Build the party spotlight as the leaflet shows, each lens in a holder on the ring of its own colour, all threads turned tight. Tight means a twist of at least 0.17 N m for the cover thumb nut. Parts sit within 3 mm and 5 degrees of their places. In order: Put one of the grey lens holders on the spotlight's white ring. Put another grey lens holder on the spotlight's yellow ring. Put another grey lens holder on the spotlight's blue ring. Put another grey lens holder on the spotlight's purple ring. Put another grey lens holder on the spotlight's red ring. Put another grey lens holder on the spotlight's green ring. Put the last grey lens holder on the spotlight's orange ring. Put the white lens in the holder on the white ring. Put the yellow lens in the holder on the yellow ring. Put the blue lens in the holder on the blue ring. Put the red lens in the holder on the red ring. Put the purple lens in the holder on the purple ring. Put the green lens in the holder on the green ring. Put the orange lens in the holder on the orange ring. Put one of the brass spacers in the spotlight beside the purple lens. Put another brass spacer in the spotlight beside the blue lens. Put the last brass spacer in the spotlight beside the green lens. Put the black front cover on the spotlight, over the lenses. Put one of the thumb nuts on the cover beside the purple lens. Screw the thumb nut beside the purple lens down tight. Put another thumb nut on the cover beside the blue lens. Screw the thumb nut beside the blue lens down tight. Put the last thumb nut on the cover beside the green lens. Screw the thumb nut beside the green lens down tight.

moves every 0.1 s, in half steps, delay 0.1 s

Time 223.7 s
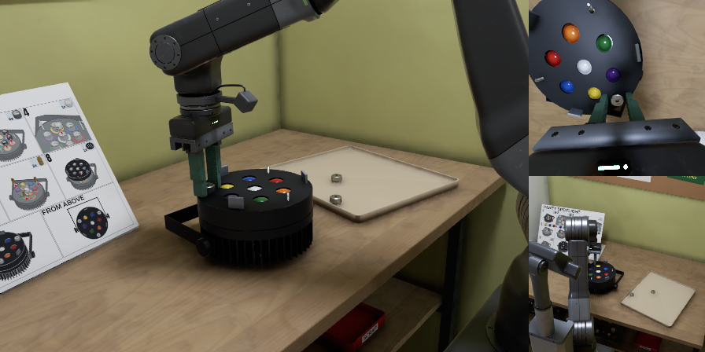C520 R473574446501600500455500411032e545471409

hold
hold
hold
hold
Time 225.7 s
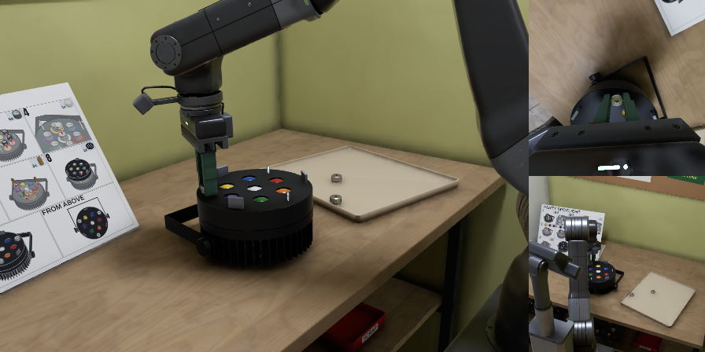C520 R473574446501600500482500598022e545471408

R502498501502604501500
R502498501502604501500
R502498501502604501500
R502498501502604501500
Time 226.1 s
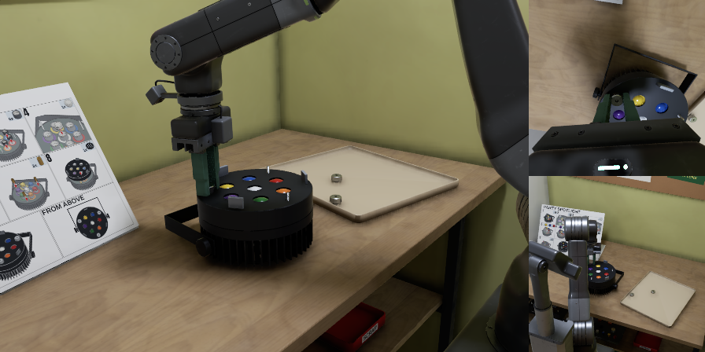C520 R473574446500600500557500582022e545471408

R502498501502602501500
R502498501502602501500
R502498501502604501500
R502498501502604501500
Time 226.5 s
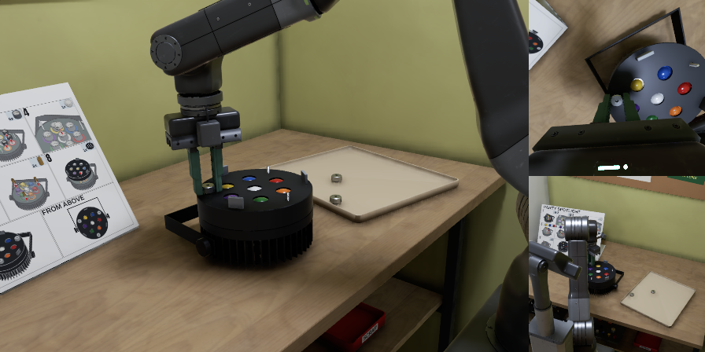C520 R473574446500600500598500518022e545471408

R502498501502604501500
R502498501500604500500
R502498501500604500500
R502498501502606501500
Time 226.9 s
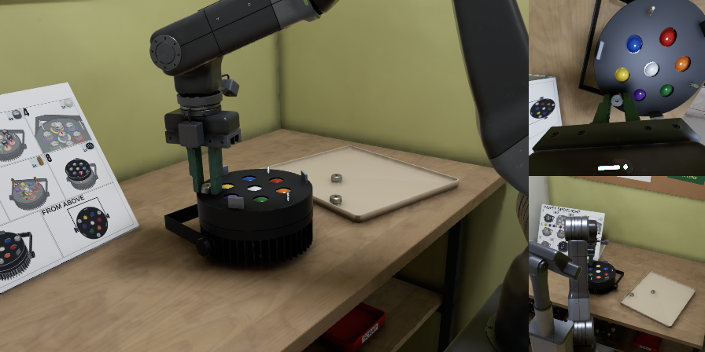C520 R473574446501600500583499444022e545471409

R501498498502606501500
R501498498502604501500
R502498501500606500500
R502498501499600502500
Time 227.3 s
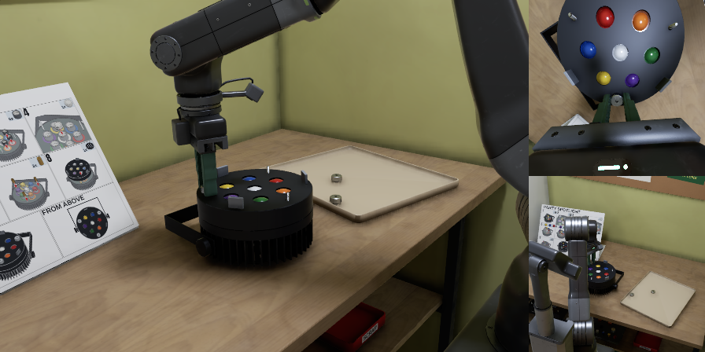C520 R473574446501600500518500402022e545471408

R503498500502562501500
hold
R503498500500506500500
hold
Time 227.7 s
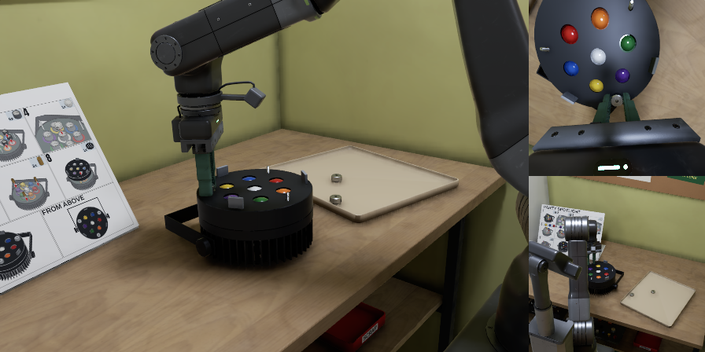C520 R473574446500600500492500400022e545471408

R503498500500502500511
hold
hold
hold
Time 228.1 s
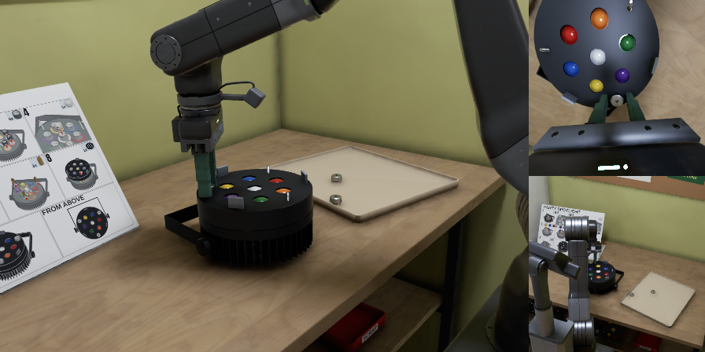C520 R473574446500600500491500400033e545471408

R503496500
R503476500
R508456503500498500500
R528456517500488500500
R548468533500478500500
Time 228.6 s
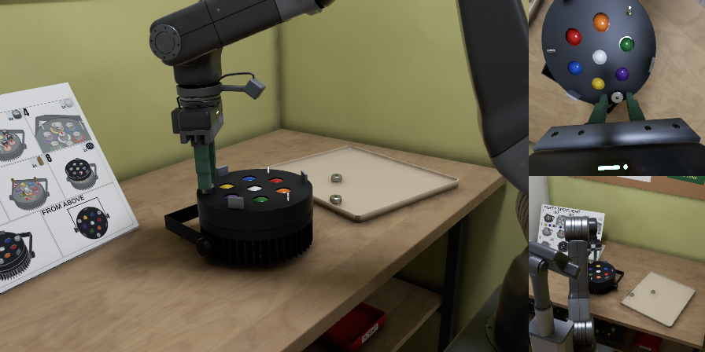C520 R474568447500600500493501400033e549469408

R565482544500470500500
R574492551500466500500
R579498552500464500500
R579500552500464500500
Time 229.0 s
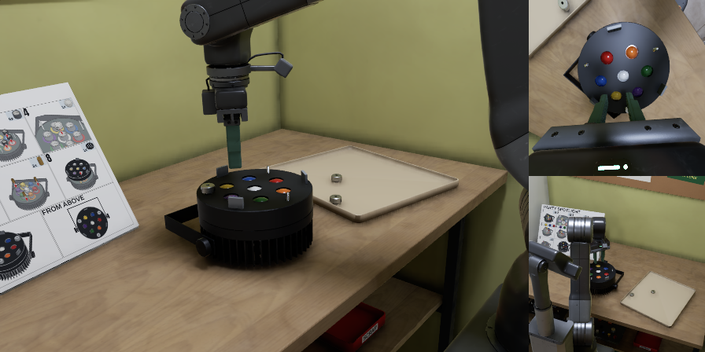C520 R488565457500600500516500401033e558466410

R577500551500464500500
R576498552500464500500
R576498552501464498500
R579498552501464498500
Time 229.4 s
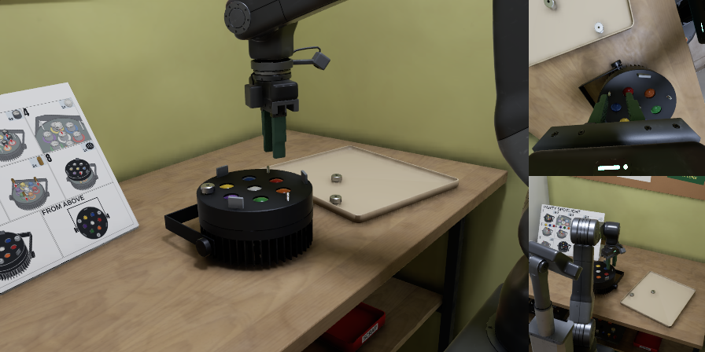C520 R505564469499600500542500409033e566464412

R577498551501462498500
R577500551500462500500
R571504549500464500500
R562510544501468498500
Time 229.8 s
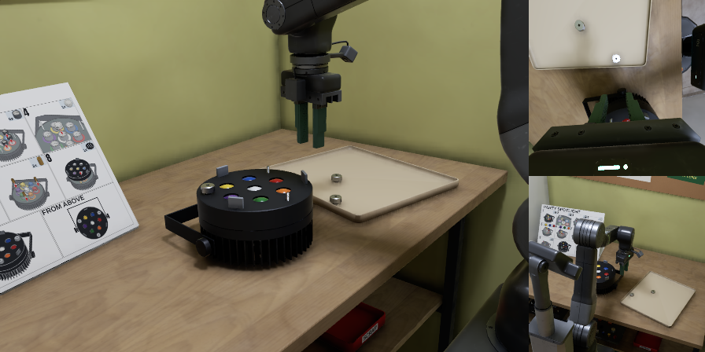C520 R521565480499600500566500425033e571463415

R545526530501478498500
R528544517501490498500
R512556507501496498500
R504560501
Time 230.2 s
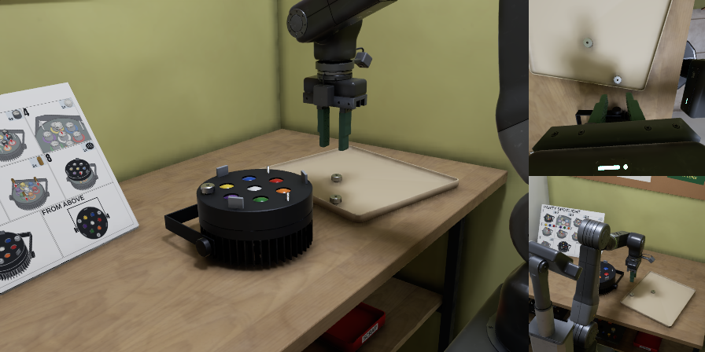C520 R530572486500600500576500435033e569464420

R501560498
R501552498
R501532498
R501514498
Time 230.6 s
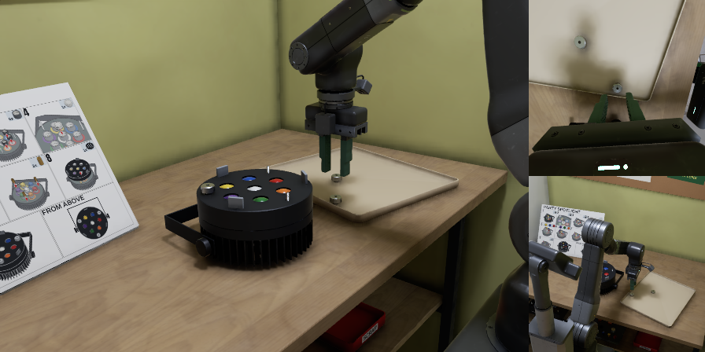C520 R530584486500600500576500435033e565467424

hold
hold
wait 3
R500498497
hold
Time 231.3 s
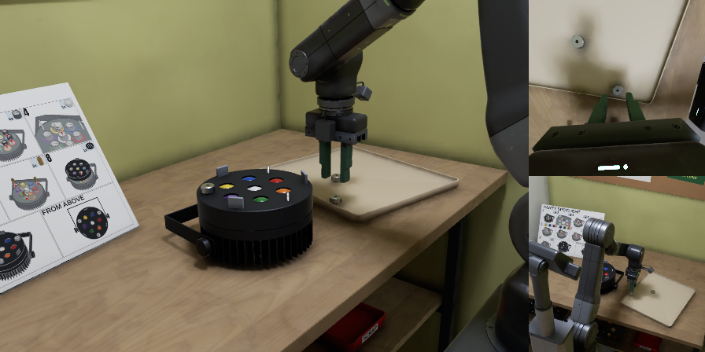C520 R530585486500600500576500435033e565467424

hold
R500500500
hold
R501502498
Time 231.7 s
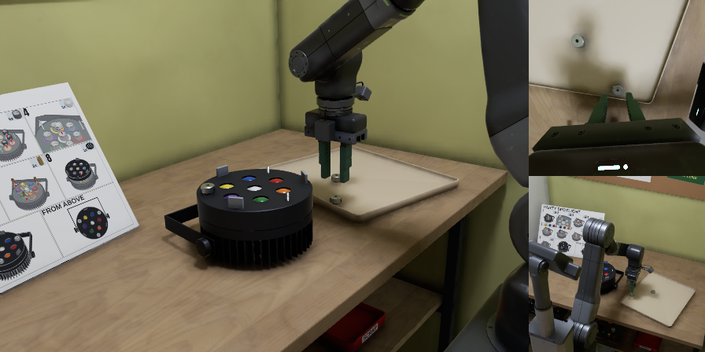C520 R530585486500600500576500435033e564467425

R501512498
R501524498
R503532500
R504534498
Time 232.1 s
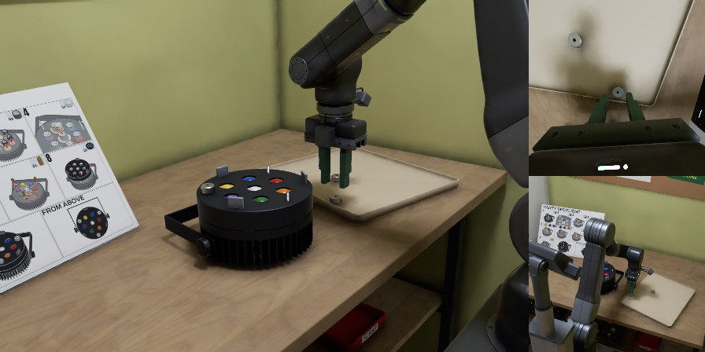C520 R530590486500600500576500435033e562468427

R504534498
R501530498
R501520498
R501510498
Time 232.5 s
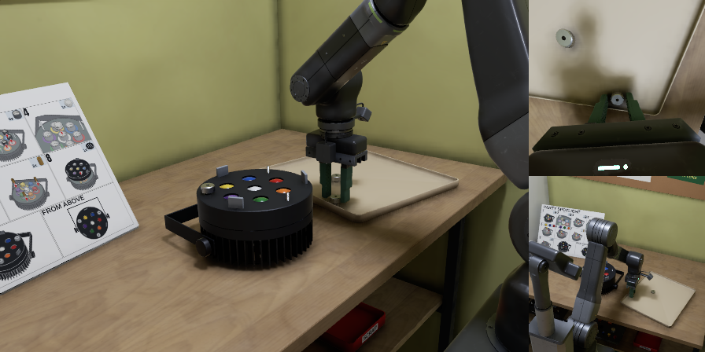C520 R530597486500600500576500435033e560470430

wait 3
R501500498500500500467
hold
R501498498
hold
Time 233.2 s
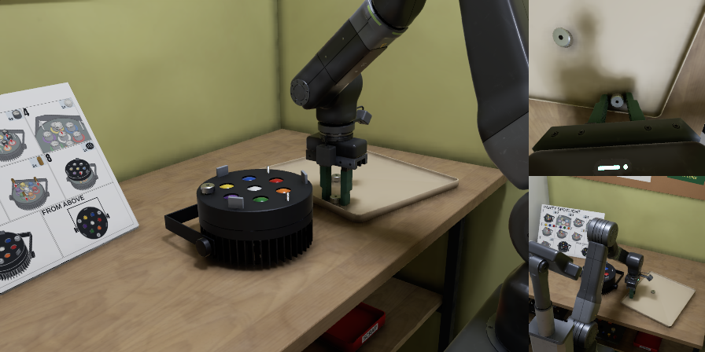C520 R530597486500600500576500435027e559470430

hold
hold
R501486498
R501462498
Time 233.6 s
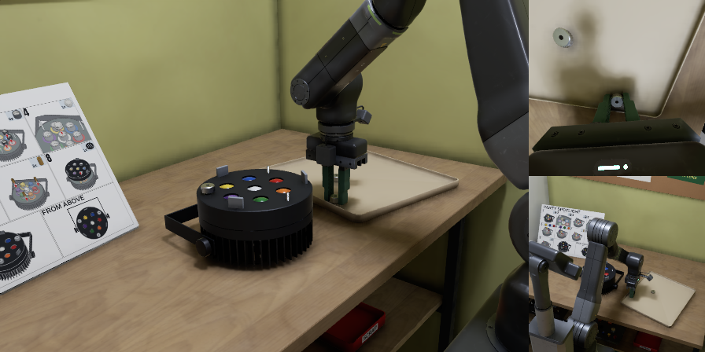C520 R530596486500600500576500435022e560470430

R501434498
R501410498
R500398497
R500394497
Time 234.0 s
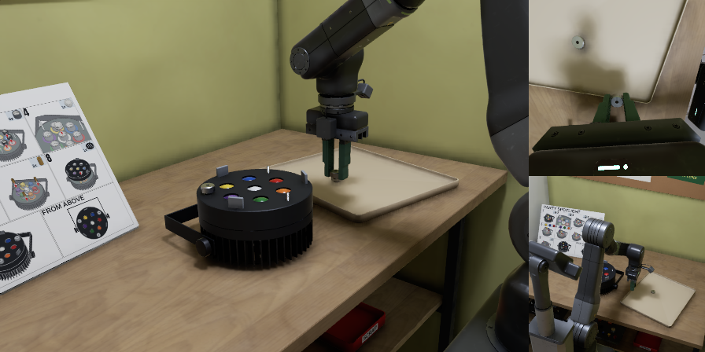C520 R530578486500600501576500435022e568465421

R495410496500494500500
R486438492500484500500
R482464488498474499500
R483482489498468499500
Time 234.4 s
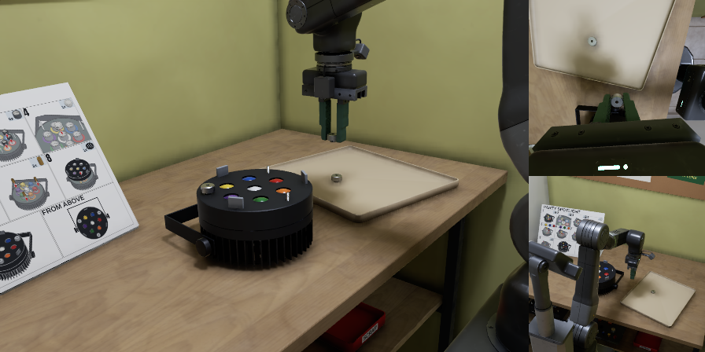C520 R528564485500600500583500444022e572463415

R483492492500464500500
R483496492500462500500
R483496489499462502500
R482498488499462502500
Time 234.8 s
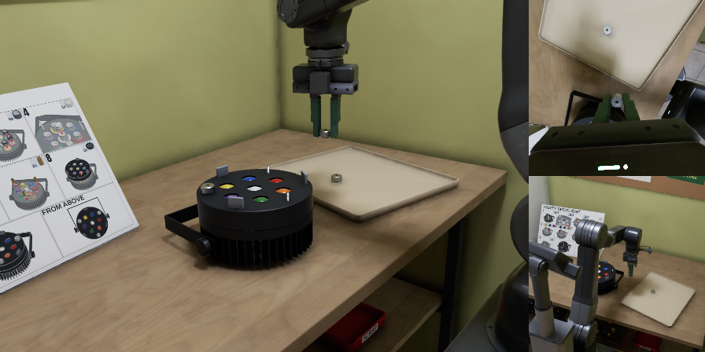C520 R524562483500600500595500470022e571463415

R482500488500464500500
R482500488500464500500
R480498489500462500500
R479498488500462500500
